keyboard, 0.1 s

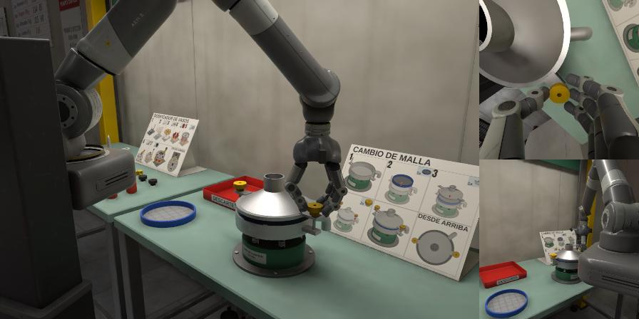R 182 347 880, 0 100 0, 100 0 2, 33, tips 0 -29 175, 30 21 177, 0 28 179, -30 22 177. Base. Camera 542, 0 25 97, 100 2 0

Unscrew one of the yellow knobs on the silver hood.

> q12 x15 ring 0 1 0
